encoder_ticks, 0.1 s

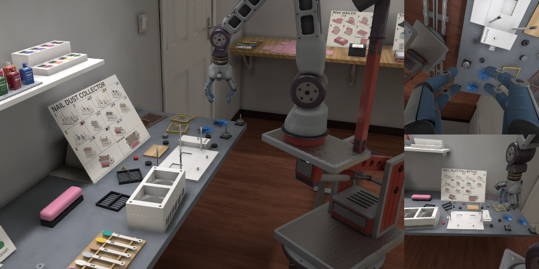R joints 56 3 137 -12 39 -6, 458 -302 975, -9 -10 -99, 75 -66 0, 49, tips 18 -32 147, 18 32 146, -18 32 146, -18 -32 146. Torso joints 383. Base. Camera 1489 954 1530, -55 -73 -40, -80 60 0
2683,2078,3605,1915,2494,1982,49,18,-32,147,18,32,146,-18,32,146,-18,-32,146,383,0,0,2048

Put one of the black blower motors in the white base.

2745,2101,3609,1879,2486,2115,49,18,-32,147,18,32,146,-18,32,146,-18,-32,146,383,0,0,2048
